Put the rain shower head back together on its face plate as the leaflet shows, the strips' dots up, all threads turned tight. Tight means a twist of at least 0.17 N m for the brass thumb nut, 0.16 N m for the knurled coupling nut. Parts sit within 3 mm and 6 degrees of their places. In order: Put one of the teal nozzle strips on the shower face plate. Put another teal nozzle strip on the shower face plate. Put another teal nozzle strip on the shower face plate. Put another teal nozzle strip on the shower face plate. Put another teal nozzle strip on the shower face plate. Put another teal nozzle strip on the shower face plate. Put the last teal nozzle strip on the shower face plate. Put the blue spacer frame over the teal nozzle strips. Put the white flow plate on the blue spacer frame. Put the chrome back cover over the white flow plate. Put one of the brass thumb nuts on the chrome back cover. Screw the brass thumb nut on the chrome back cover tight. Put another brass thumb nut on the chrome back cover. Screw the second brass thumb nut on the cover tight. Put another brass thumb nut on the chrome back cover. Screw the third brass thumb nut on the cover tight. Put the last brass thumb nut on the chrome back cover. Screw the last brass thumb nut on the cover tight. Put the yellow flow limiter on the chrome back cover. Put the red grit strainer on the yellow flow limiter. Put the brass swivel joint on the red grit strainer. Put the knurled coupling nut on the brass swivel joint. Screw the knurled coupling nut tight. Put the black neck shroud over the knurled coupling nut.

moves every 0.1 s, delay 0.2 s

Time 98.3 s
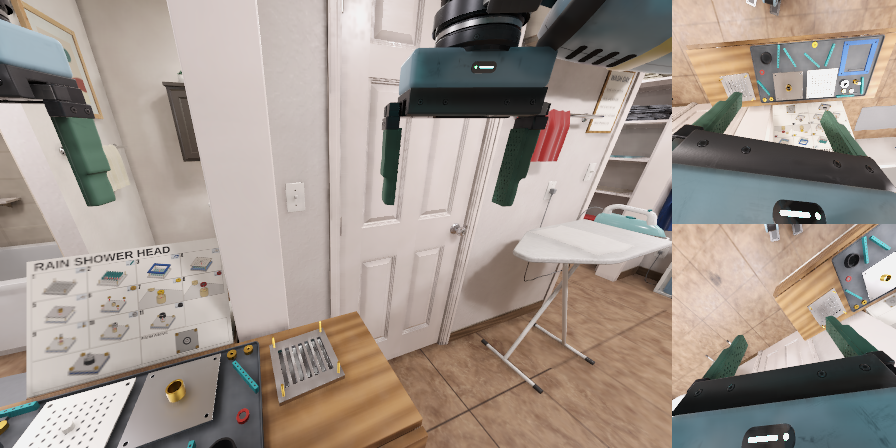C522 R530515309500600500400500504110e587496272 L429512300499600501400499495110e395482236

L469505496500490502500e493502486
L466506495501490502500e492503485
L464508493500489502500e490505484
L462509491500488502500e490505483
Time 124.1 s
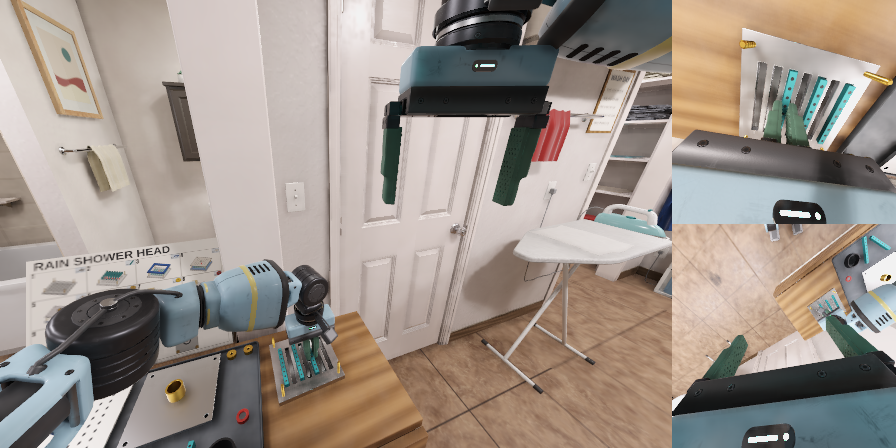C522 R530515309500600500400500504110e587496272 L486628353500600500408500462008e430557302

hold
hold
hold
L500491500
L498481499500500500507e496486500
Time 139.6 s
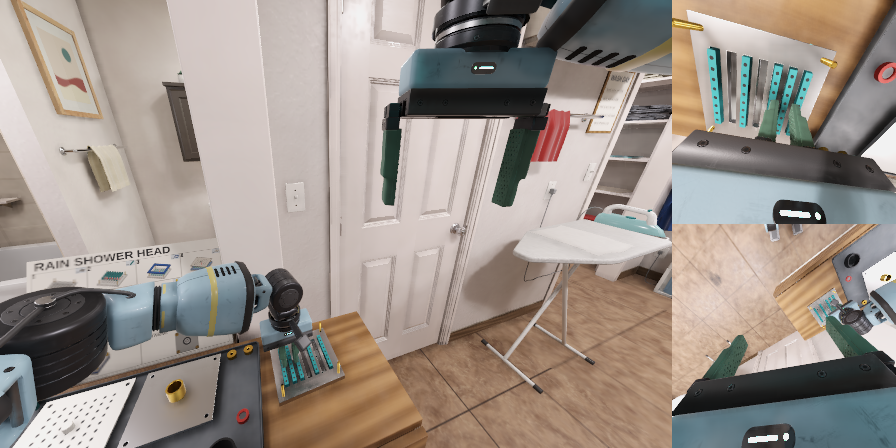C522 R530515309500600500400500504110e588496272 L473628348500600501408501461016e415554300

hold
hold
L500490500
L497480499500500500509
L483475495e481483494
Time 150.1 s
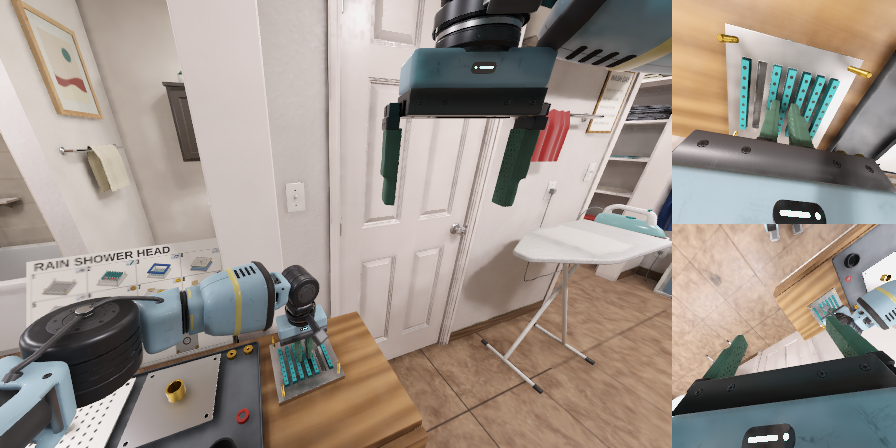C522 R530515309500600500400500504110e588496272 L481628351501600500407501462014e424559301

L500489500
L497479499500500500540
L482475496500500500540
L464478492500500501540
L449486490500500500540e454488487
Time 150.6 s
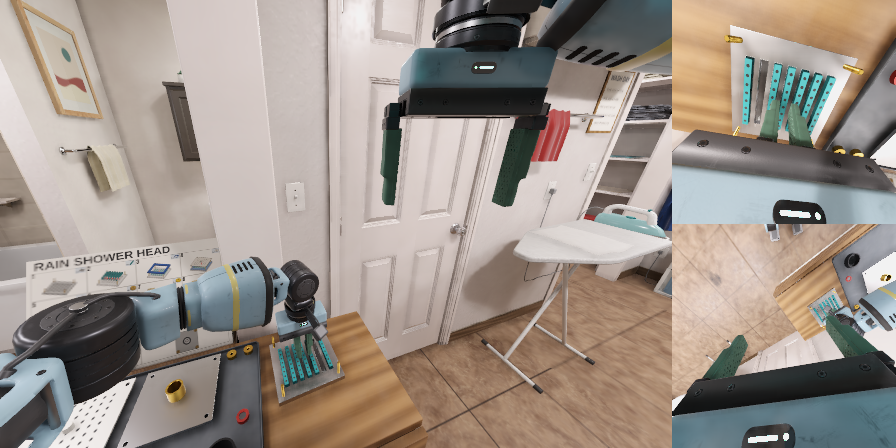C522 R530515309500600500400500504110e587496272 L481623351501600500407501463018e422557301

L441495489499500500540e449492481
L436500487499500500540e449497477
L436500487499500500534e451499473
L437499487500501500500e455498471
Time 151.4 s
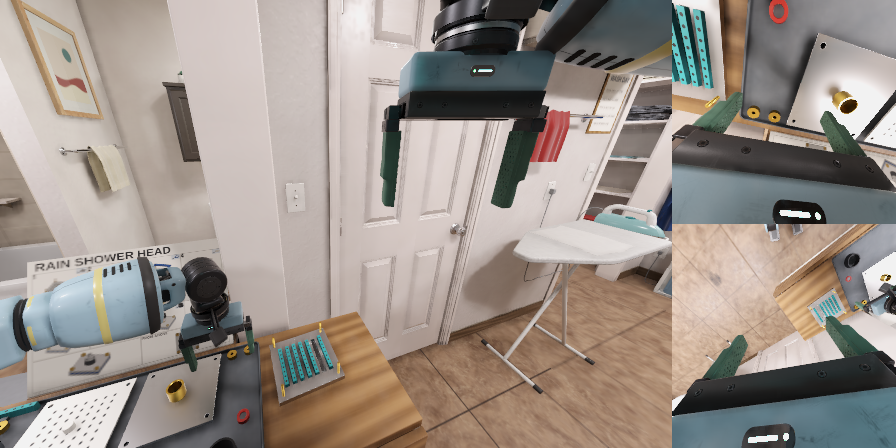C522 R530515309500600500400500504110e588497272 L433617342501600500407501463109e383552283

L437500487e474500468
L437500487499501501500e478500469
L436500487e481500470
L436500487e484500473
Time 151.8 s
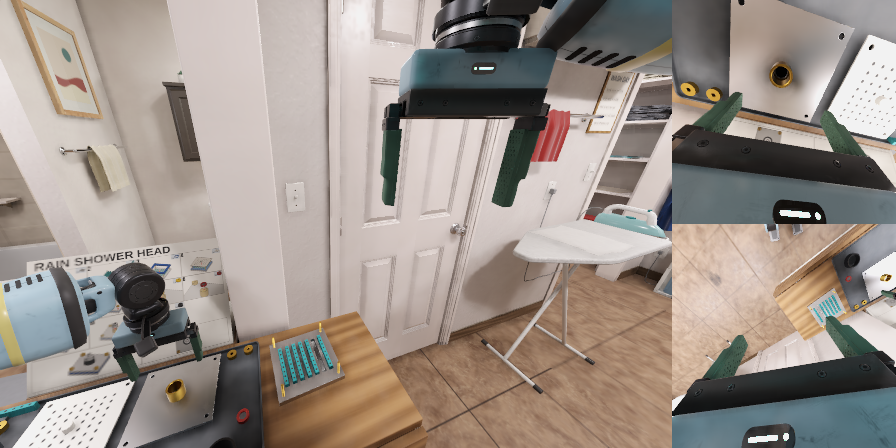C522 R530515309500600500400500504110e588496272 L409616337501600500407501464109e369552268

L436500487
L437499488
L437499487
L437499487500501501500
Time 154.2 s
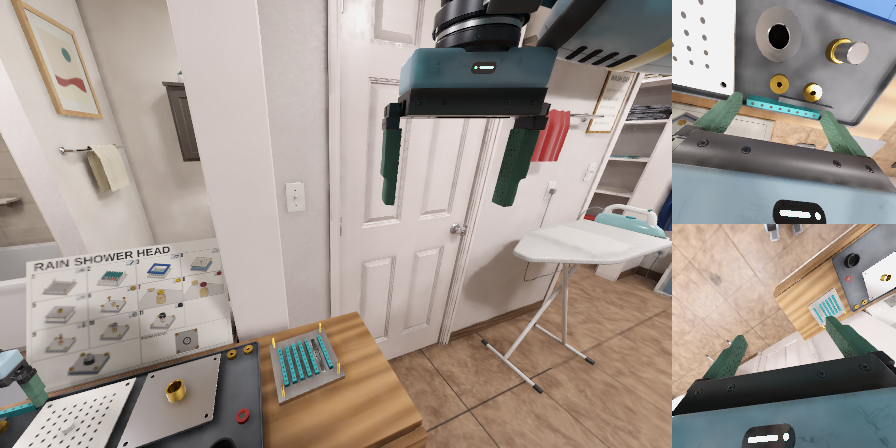C522 R530515309500600500400500504110e588496272 L332629322500600500406500466109e361556252

L500499500500500500460
L500500500500500500460
L500500500500500500460
L500500500500500500490
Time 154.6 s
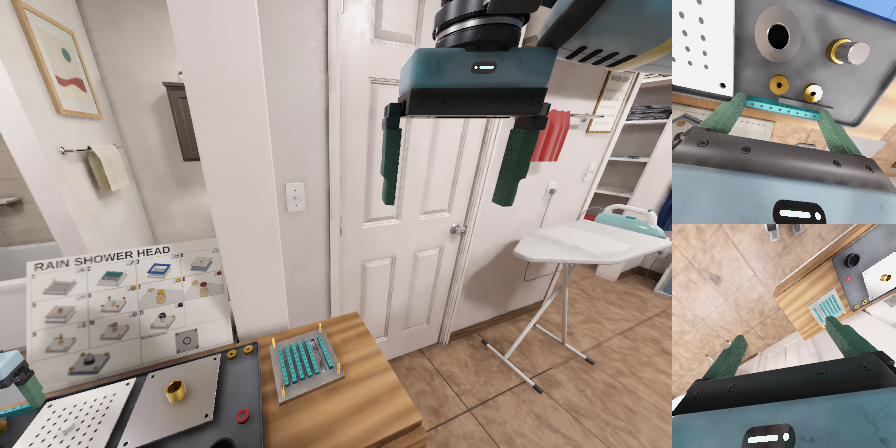C522 R530515309500600500400500504110e588496272 L332629322500600500406500466099e361557252

L500500500500500500490
L500500500500500500490
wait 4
L500490500
L502479500
L510468502500502500500
L522464505500506500500
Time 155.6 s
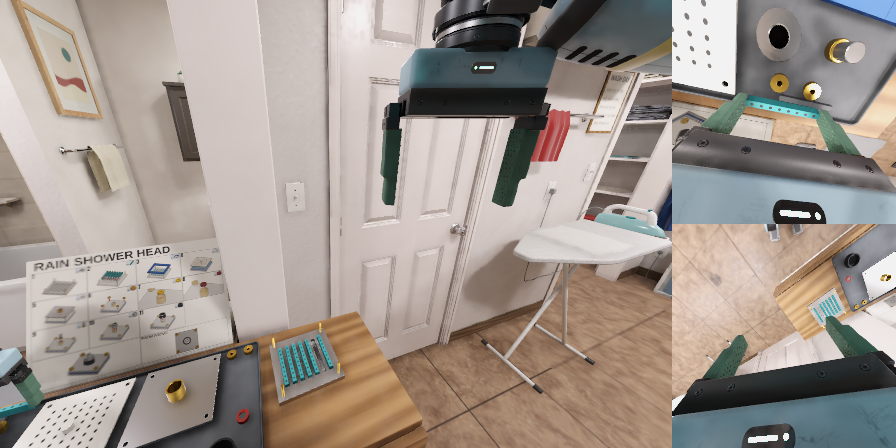C522 R530515309500600500400500504110e588496272 L332626322500600500406500466099e360556252

L540476509500511500500
L555492513500515500500e500494501
L562499514499517499500
L564500514499518499500
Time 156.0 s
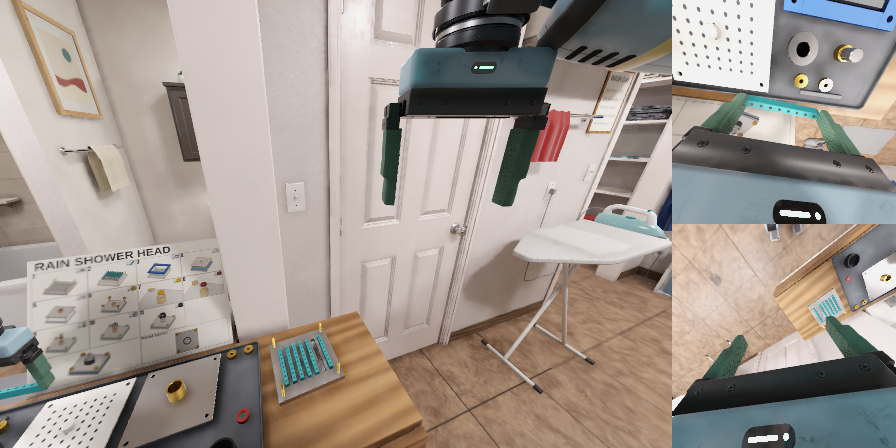C522 R530515309500600500400500504110e587496272 L345614325499600500403499477099e359553249

L564501513499518499500
L563500514500518500500
L564500514500518500500e512497524
L564501513500517499500
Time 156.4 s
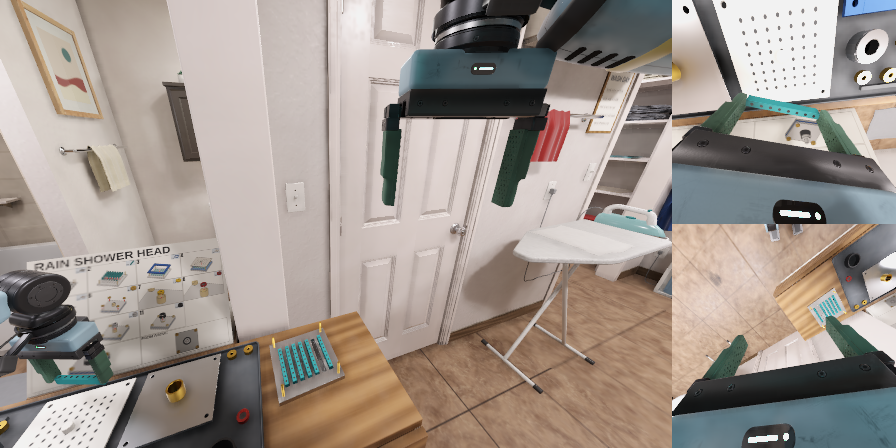C522 R530515309500600500400500504110e588496272 L372614331499600499400499504099e361552253

L563500512500517499500
L563501511499517500500
L564500511499517500500e524498533
L564500511500517500500e527497533
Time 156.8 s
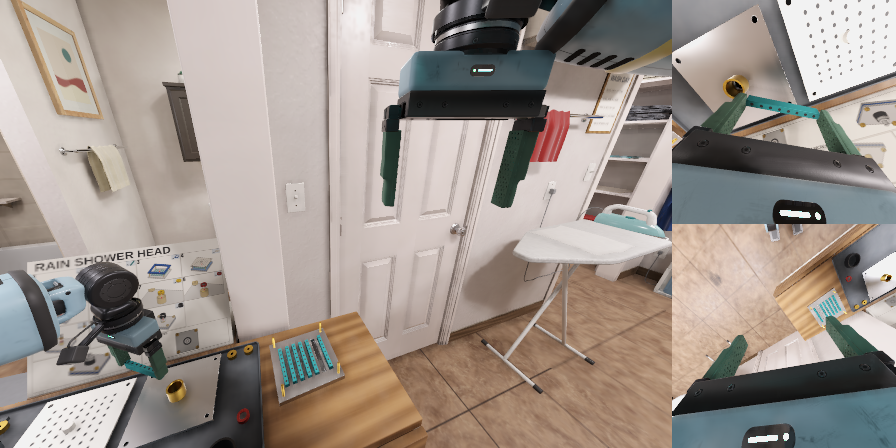C522 R530515309500600500400500504110e588496272 L400615336499600499405499530099e367552264

L563499512500518500500e531498534
L563499512500518499500e534500533
L563500513500517499500e538501532
L563500515500517500500e543501531
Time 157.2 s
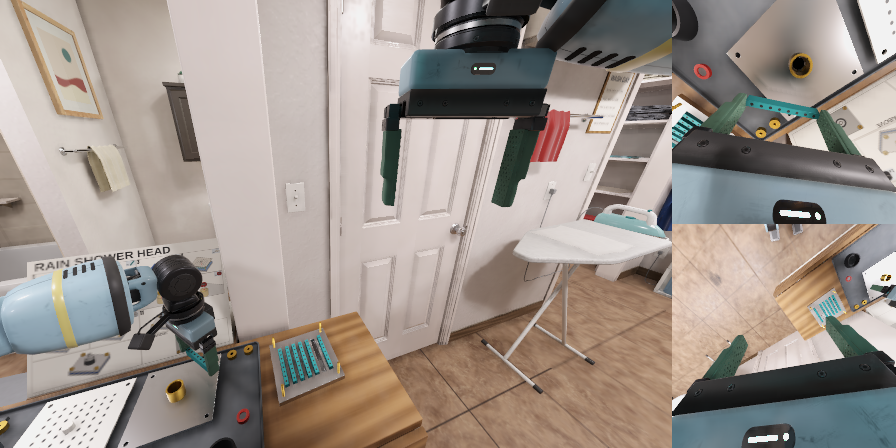C522 R530515309500600500400500504110e588496272 L428614340498600499416499554099e379551279

L562501515500517500500e547501530
L562500515501518500500
L562499516501518500500
L561500516500517500500
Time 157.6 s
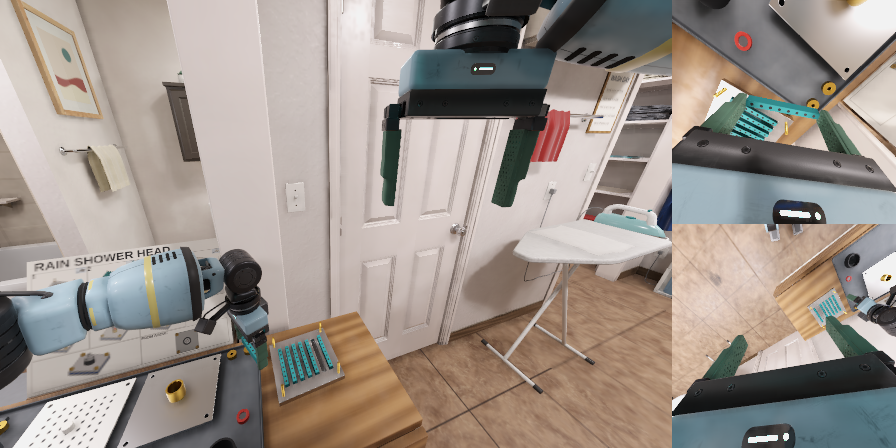C522 R530515309500600500400500504110e587496272 L455615346498600499433500574099e397551293

L556501514500515500500
L548501513501513500500e549500509
L534501510501510500500
L522502506501506500500
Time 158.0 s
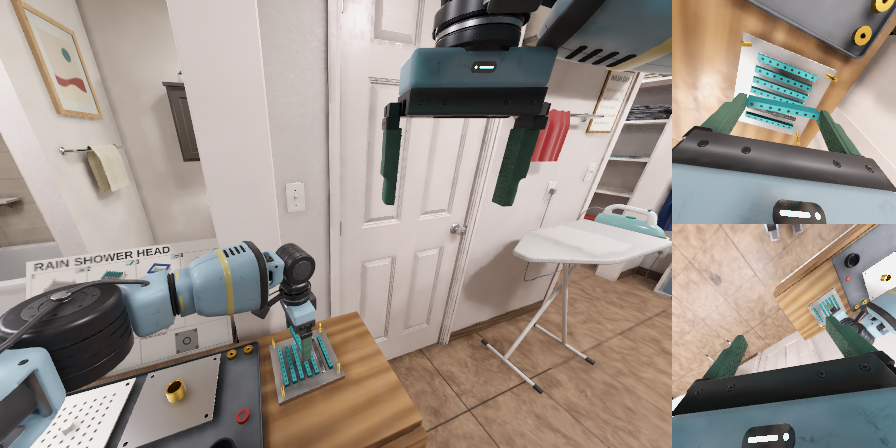C522 R530515309500600500400500504110e587496272 L481614352498600499453500588099e421553301

L512505503500503500500
L505505502500502500500
L501503501
hold
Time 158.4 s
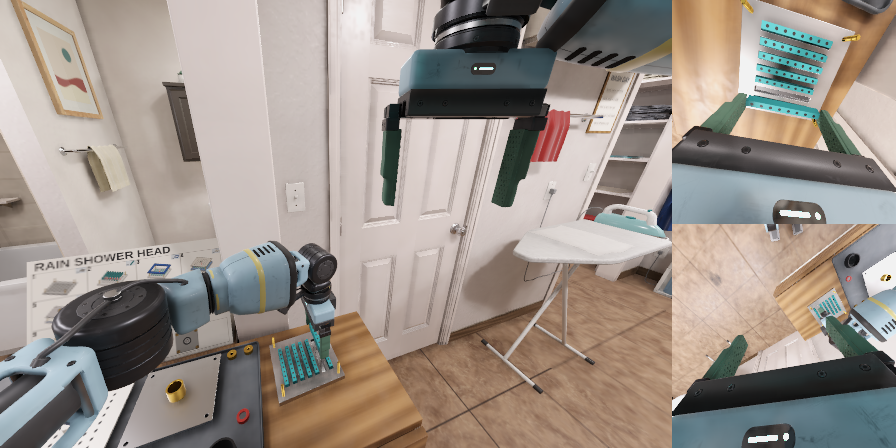C522 R530515309500600500400500504110e588496272 L489616355498600500461499592099e434554303

L500500500
hold
L500502500
L500509500
L500517499
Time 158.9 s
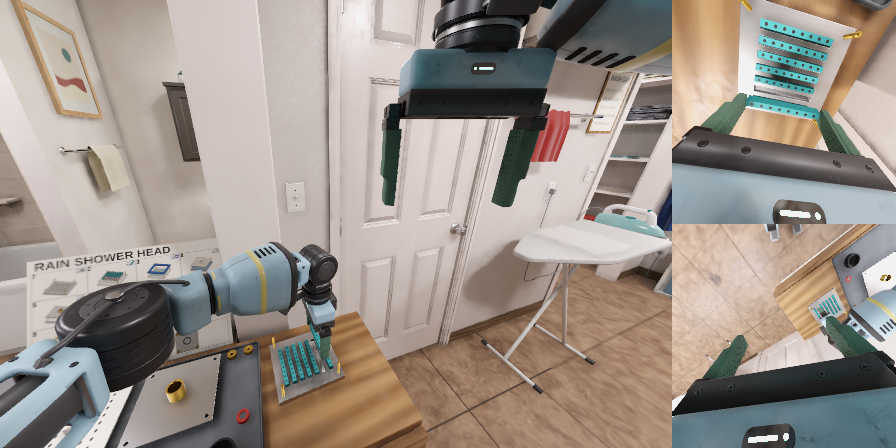C522 R530515309500600500400500504110e588496272 L490617355498600500462499592099e435554303

L500520499
L500519500
L500516500
L500512500
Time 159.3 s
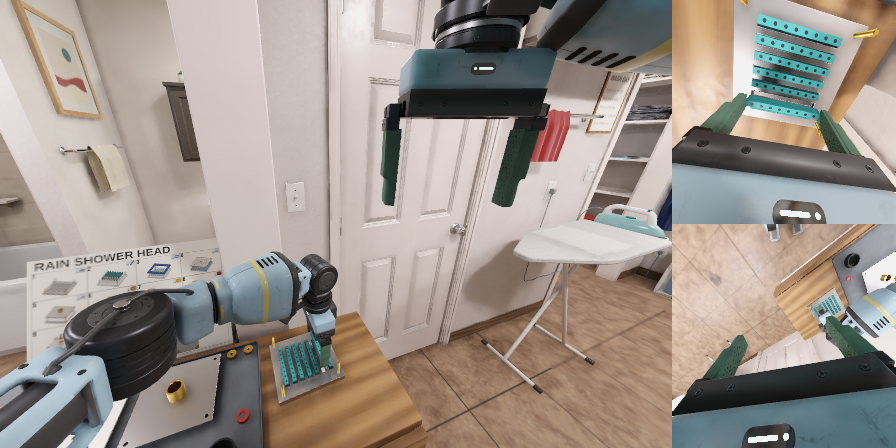C522 R530515309500600500400500504110e588496272 L490624355498600500461499592099e435558302

L500509500
L500506500
hold
L500501500
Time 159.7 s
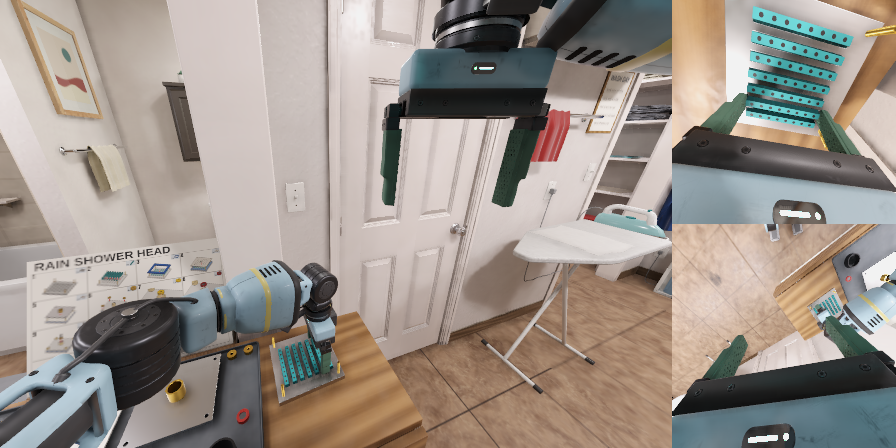C522 R530515309500600500400500504110e588496272 L490628355498600500461499592099e436561302

hold
hold
L500500500500500500510
L500500500500500500508
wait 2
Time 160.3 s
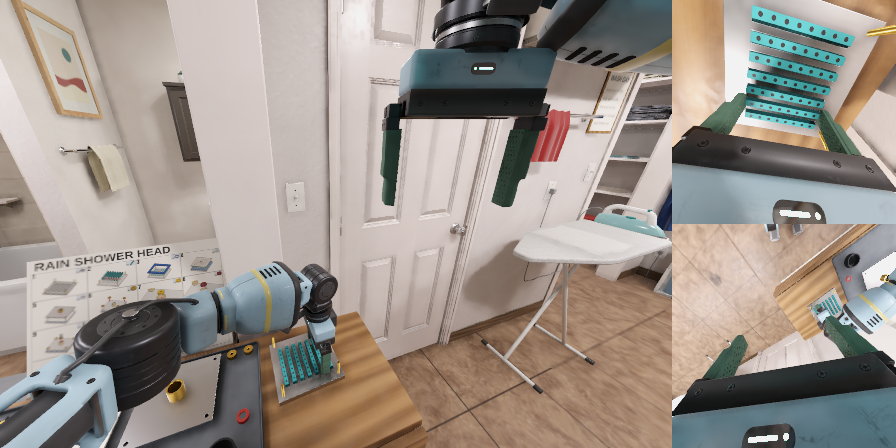C522 R530515309500600500400500504110e588496272 L490629355498600500461499592107e436561302

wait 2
L500490500
L497479498500499500460e492485501
L485472491501495500460
L470474483500490500460
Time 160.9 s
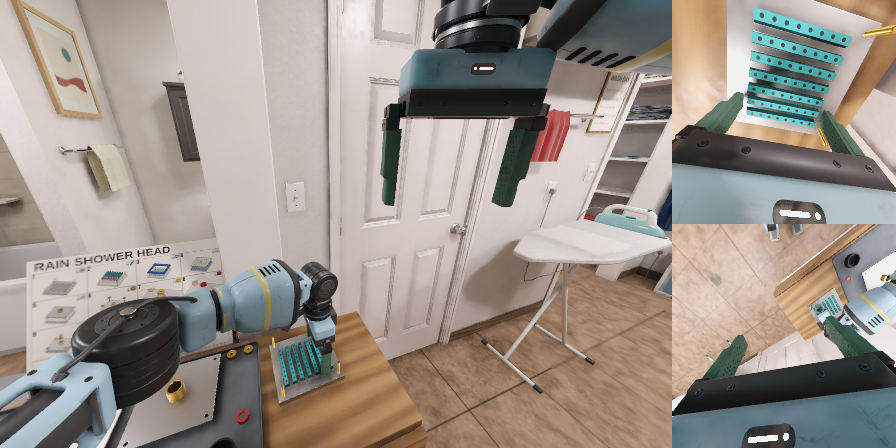C522 R530515309500600500400500504110e588496272 L490626355498600500461499592107e436561302

L456484475500486499460
L446495470500483499463
L442501467499481500500e436495478
L442501466499480500500e440494473
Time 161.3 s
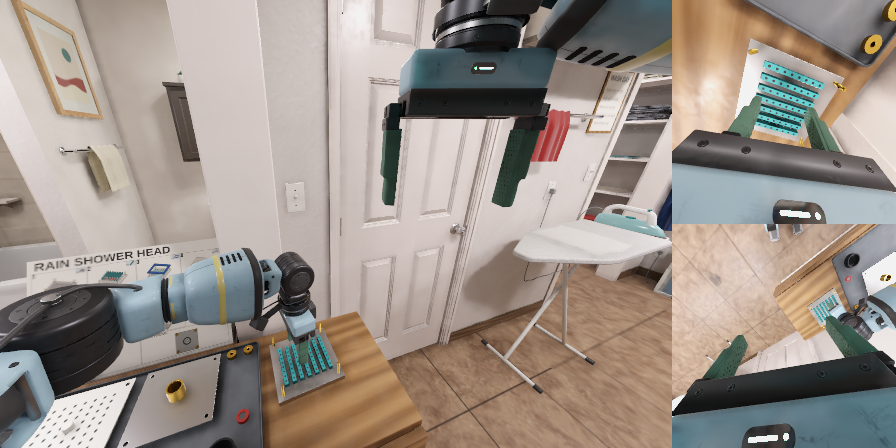C522 R530515309500600500400500504110e587496272 L478617348498600501450498586061e418554301

L443500466500480500500e442496468
L442500466500481500500e446499464
L442501466499481500500e450500460
L442501467499481500500e453499455
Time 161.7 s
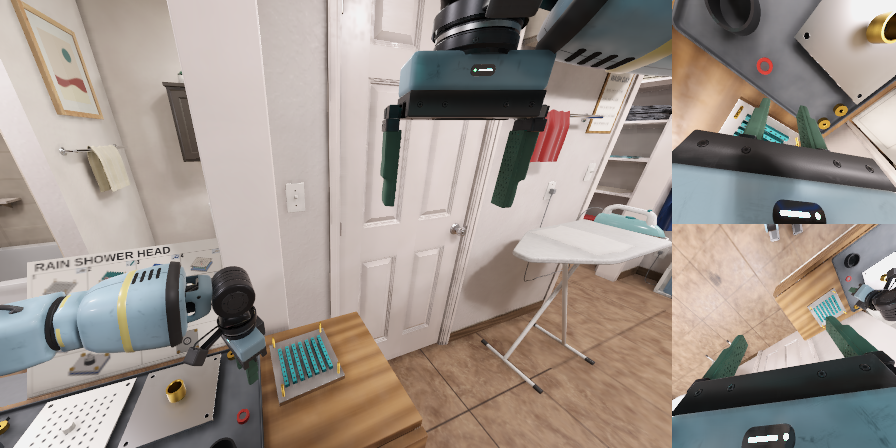C522 R530515309500600500400500504110e588496272 L450617332498600501425498566038e391552289

L442501467499481500500
L442500467500481500500
L442501466500481500500
L443500467499481500500
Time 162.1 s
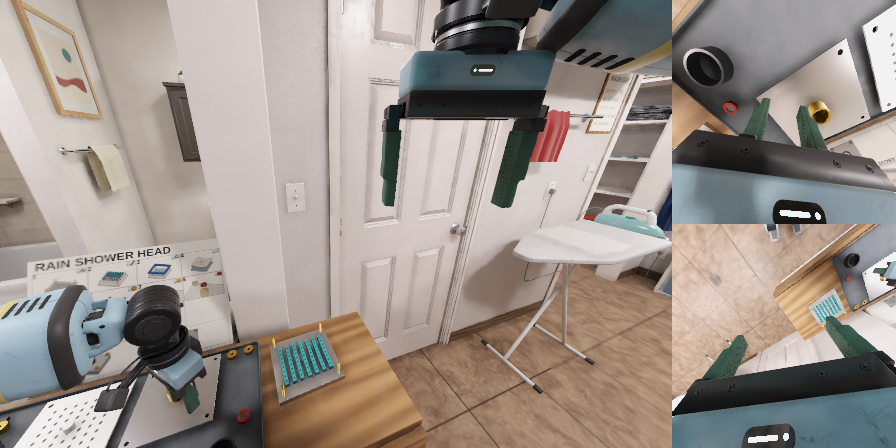C522 R530515309500600500400500504110e588496272 L425618318499600500409499542038e371552270

L443500467499481500500
L443500467500481500500
L443500467500481500500
L443500467500481500500
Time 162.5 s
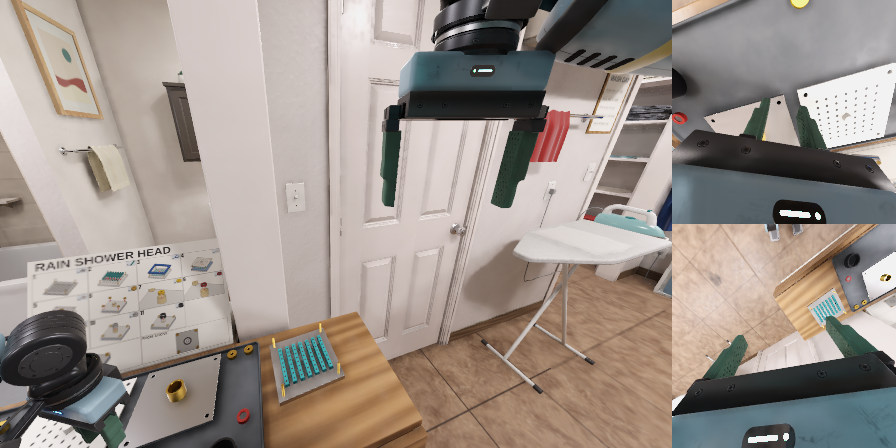C522 R530516309500600500400500504110e588497272 L400618304499600500401499514038e357553244

L443501467500481501500e496502446
L444501468500481501500e500504451
L449503471499482500500e503503460
L456505475500484500500e504501469
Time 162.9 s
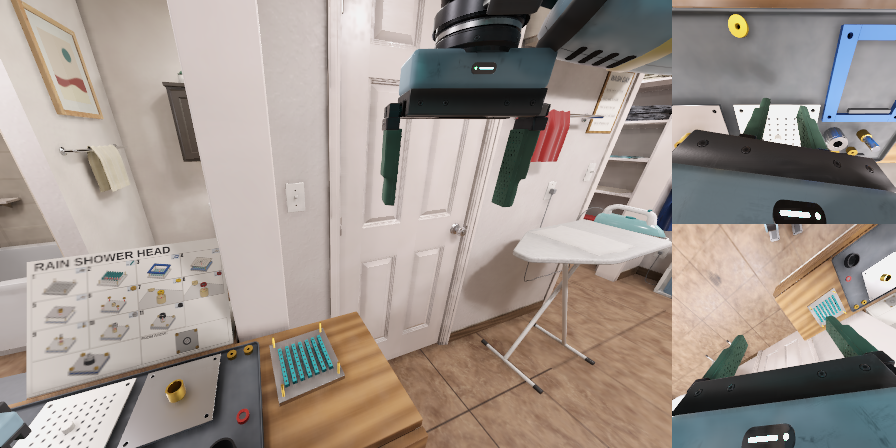C522 R530515309500600500400500504110e588496272 L375618290499600500401499485038e353552218

L471512483500491501500e503503482
L486515492500496501500e501501493
L495514497
L499509500
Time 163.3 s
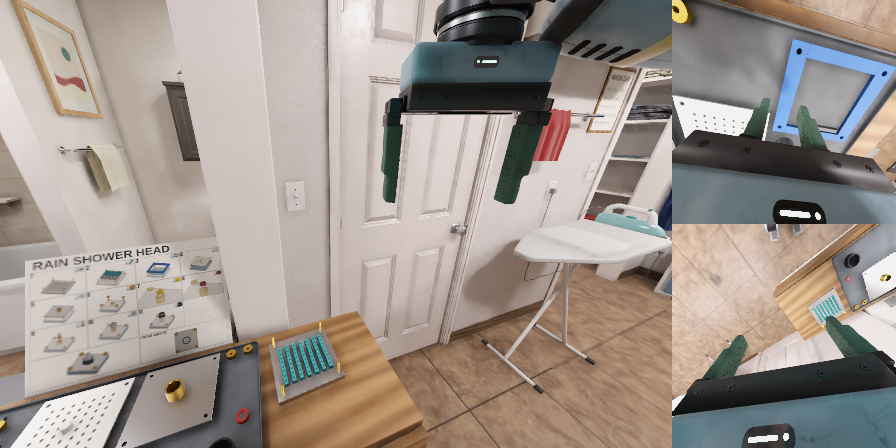C522 R530514308500600500400500504110e587496272 L359621280499600500406499467038e355553204

L500505500
hold
hold
hold
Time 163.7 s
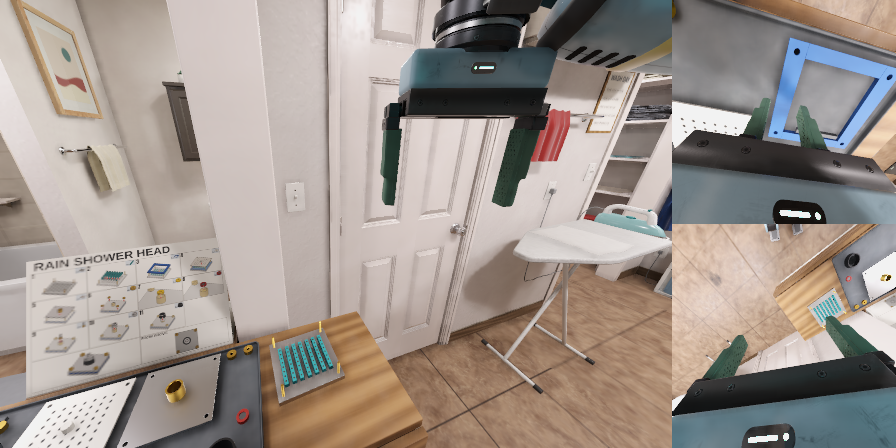C522 R530515309500600500400500504110e588496272 L358625280499600500406499466038e355554205

L500507499501501499500
L501514498
L501515499
L500512500
L500507500
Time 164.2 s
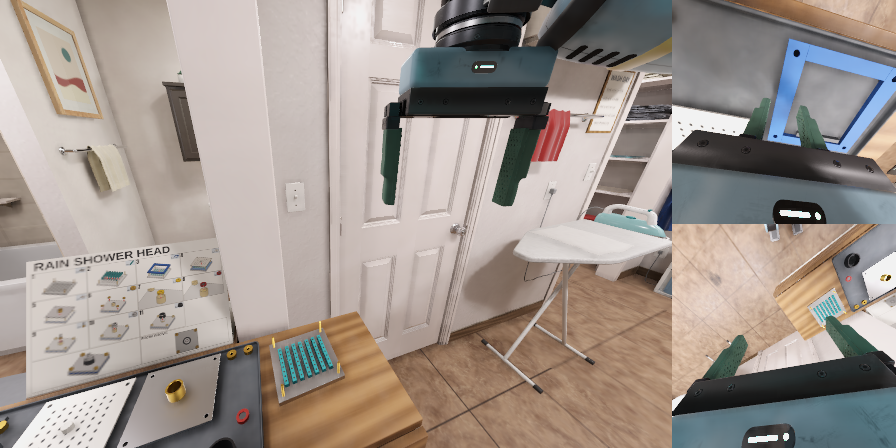C522 R530515309500600500400500504110e587496272 L358628280500600500406500467038e355554204

hold
hold
L500500500500500499462
hold
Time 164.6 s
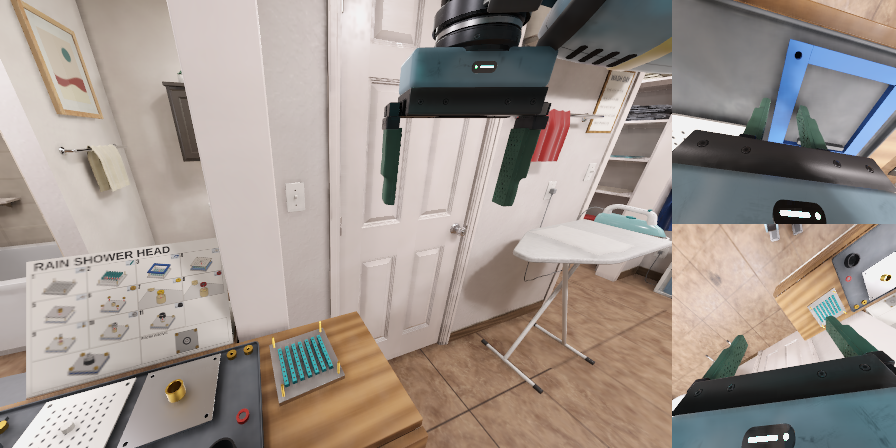C522 R530515309500600500400500504110e587496272 L358631280500600501406500467038e355553205

hold
hold
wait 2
L500489500
L502477501
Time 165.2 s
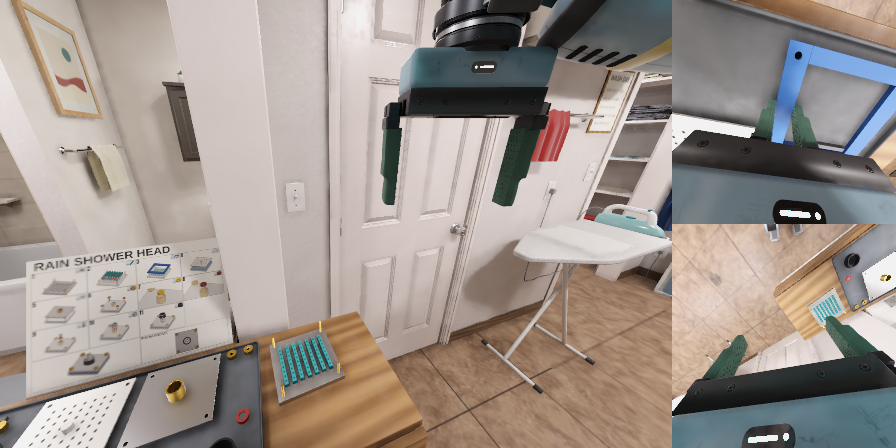C522 R530515309500600500400500504110e587496272 L358631280501600501406501467023e355553205

L510467505500504500500
L522464510500508500500
L539476519500513501500
L553492527500518500500
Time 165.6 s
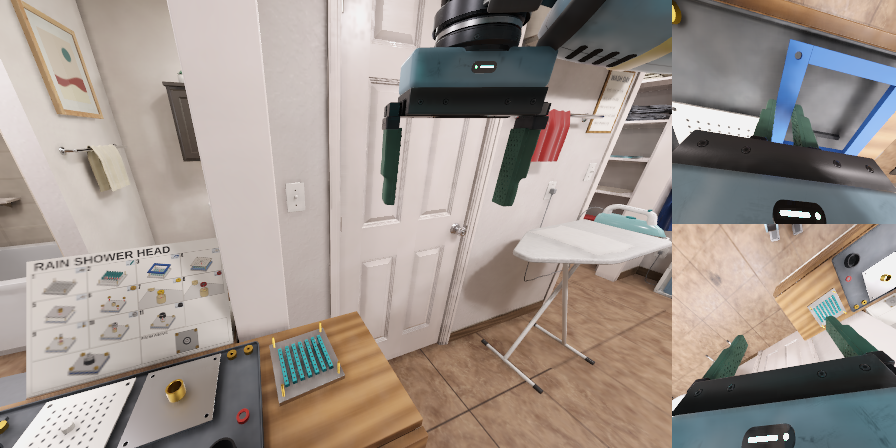C522 R530515309500600500400500504110e588496272 L360623281501600501405501469023e355553204

L559499530500521500500
L560500529500521500500
L560500528500521500500
L559499529500521500500e508498560
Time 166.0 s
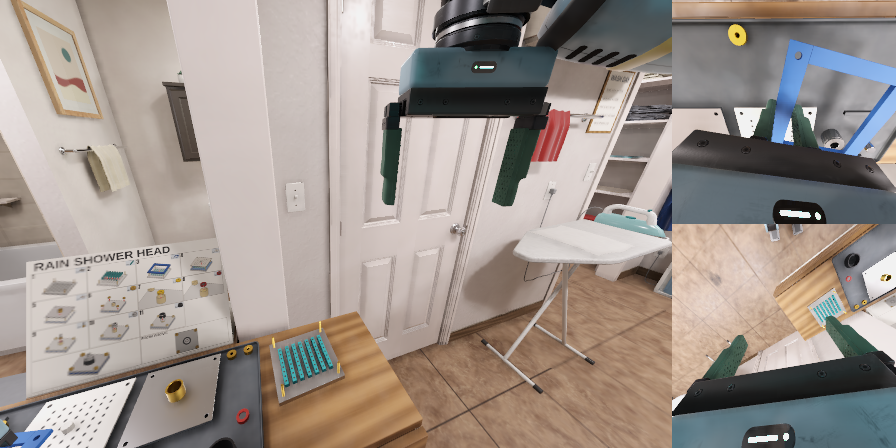C522 R530515309500600500400500504110e587496272 L381616291500600501400500494023e354552218

L559499529500521500500
L559498530500521500500
L560501528500521499500
L559500528501520499500
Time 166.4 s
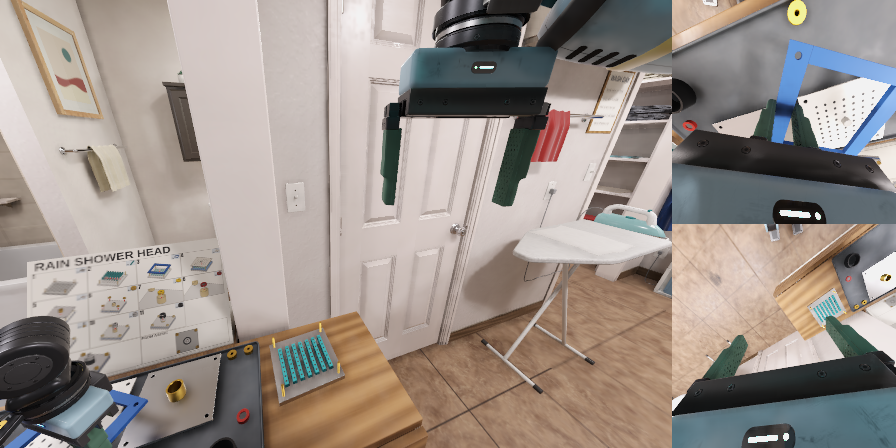C522 R530515309500600500400500504110e588496272 L407616303500600501403500525023e357552244

L559499528501520500500e535497555
L559499529500521500500e542496554
L559499529500521500500e547498550
L559499529501521500500e549501544
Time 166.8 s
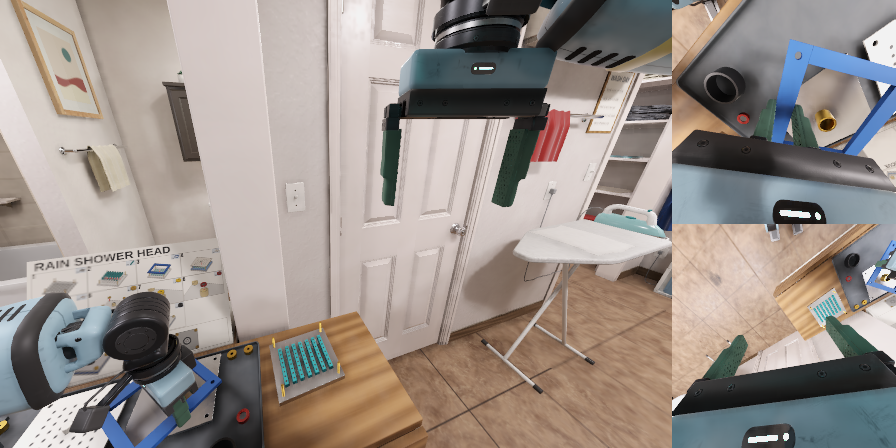C522 R530515309500600500400500504110e588496272 L433616315500600500416500554023e371552270

L559499529501521500500e551501539
L558499528501520500500e554501534
L553499526501518500500e551502527
L546500523501515500500e546502520
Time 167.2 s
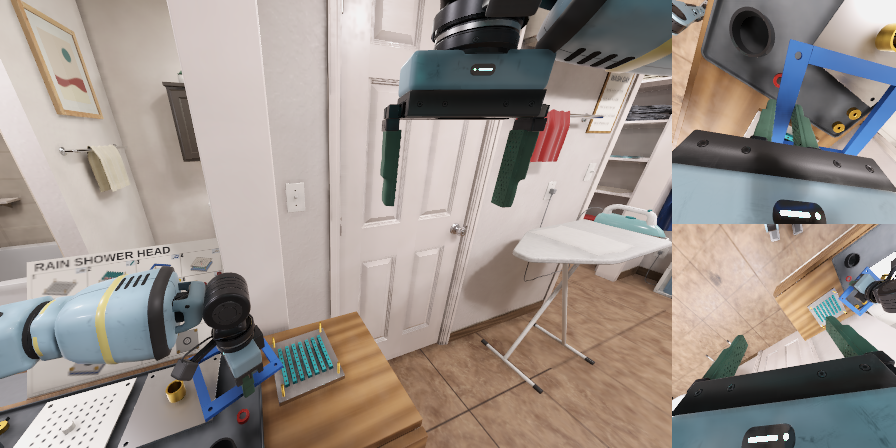C522 R530515309500600500400500504110e588496272 L455616326500600500434500575023e392551289

L534503517500512500500e535503513
L522503512501508500500
L511504507501504500500
L505504503501502500500
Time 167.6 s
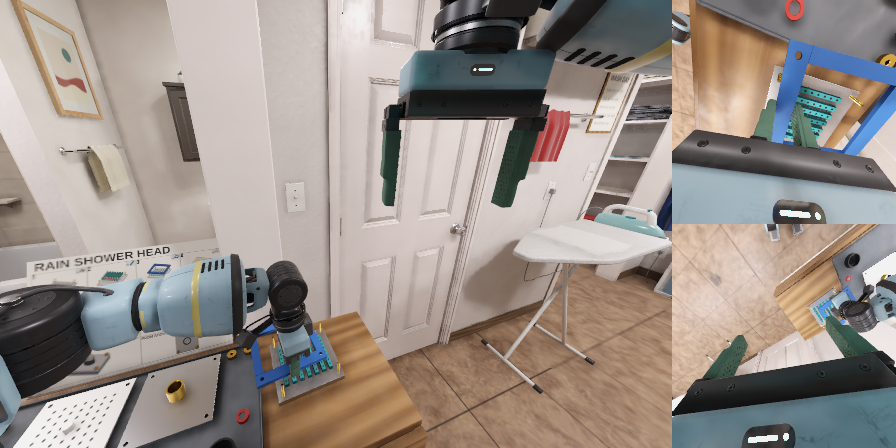C522 R530515309500600500400500504110e587496272 L479616337500600499458500591023e412552299

hold
hold
L499500500500500500500
hold
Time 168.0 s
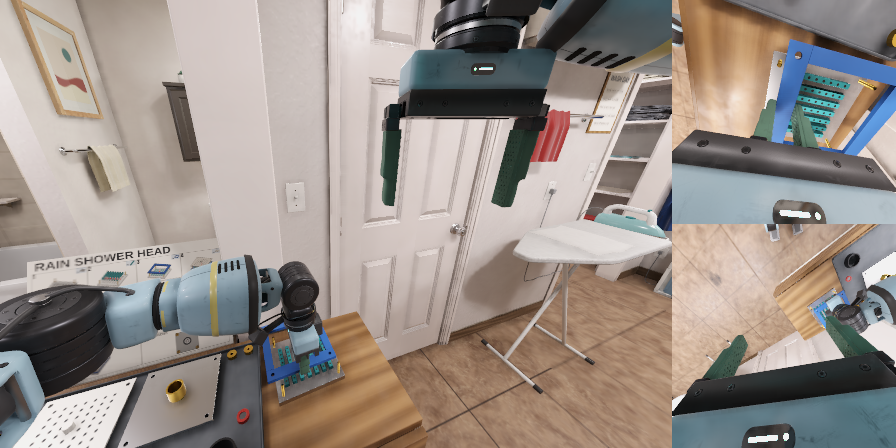C522 R530515309500600500400500504110e588496272 L483618339500600500462500592023e416553300

L501500500
L507499497
L513499494499500499500
L513501494
L510503496
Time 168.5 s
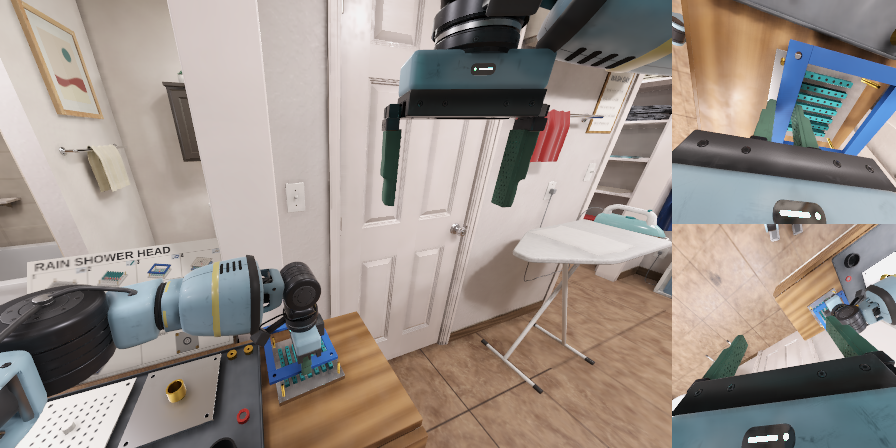C522 R530515309500600500400500504110e588496272 L484618338500600500462500592023e417554300

L505505498
L501507499
L500507500
L500505500
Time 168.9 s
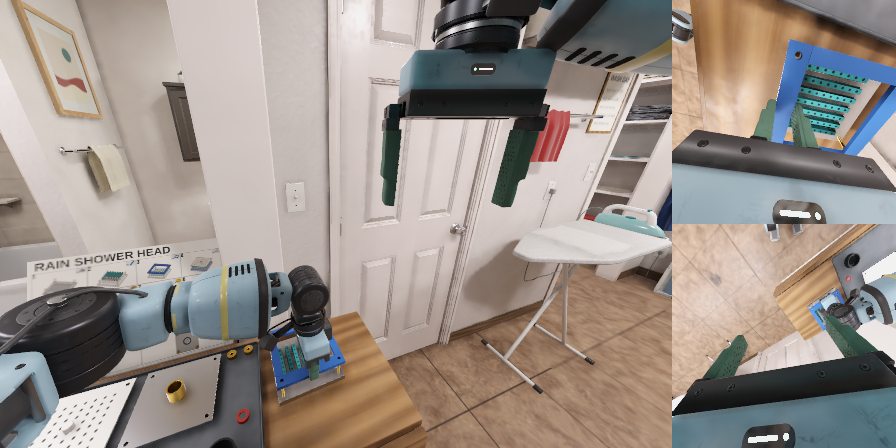C522 R530515309500600500400500504110e588496272 L488619336501600499462501592023e419555301

hold
hold
hold
L500506500
L499511500
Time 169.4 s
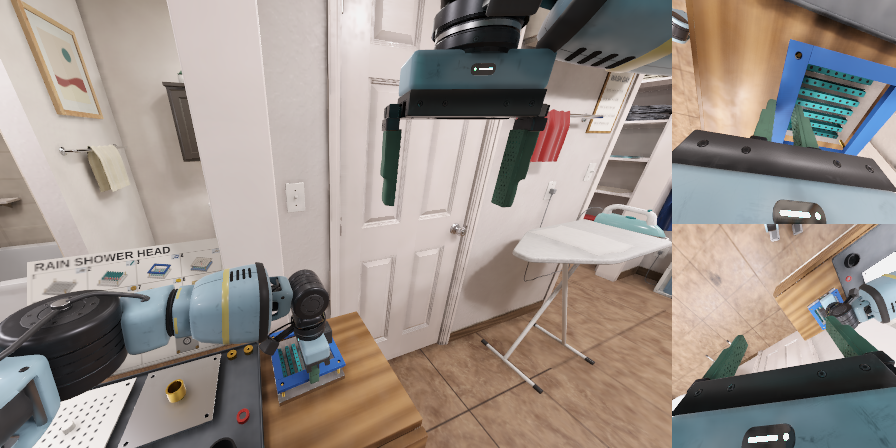C522 R530515309500600500400500504110e588496272 L488621336501600499462501592023e419556301

L500513500
L500511501
L500508500
L500505500
